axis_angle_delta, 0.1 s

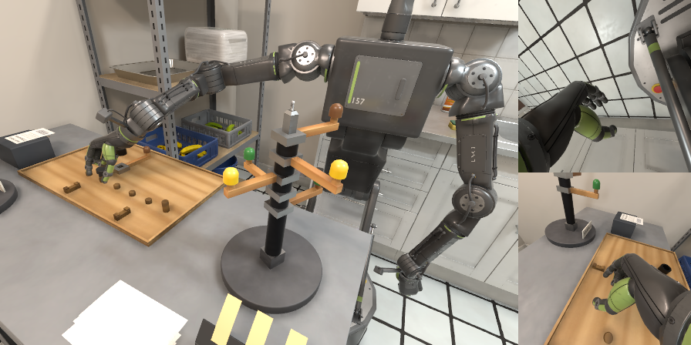R 472 -674 923, 46 -9 -88, -15 -99 3, 31, tips 15 15 124, 15 78 125, 6 44 74, -10 40 66, -22 39 60. L 43 283 462, -87 5 -49, -47 -40 79, 50, tips 15 -14 125, 21 -79 126, 4 -80 125, -12 -80 122, -28 -82 109. Base. Camera 910 -71 1327, -82 -26 -51, -34 94 7

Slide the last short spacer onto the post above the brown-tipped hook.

right gripper: 3.1; thumb: 0.0 0.0 0.0; index: 0.0 0.0 0.0; middle: 0.0 0.0 0.0; ring: 0.0 0.0 0.0; little: 0.0 -0.1 0.0
left gripper: 5.0; thumb: 0.0 0.1 0.0; index: 0.0 0.0 0.0; middle: 0.0 0.1 0.0; ring: 0.0 0.0 0.0; little: 0.0 0.0 0.0
base: 0.0 0.0 -0.5
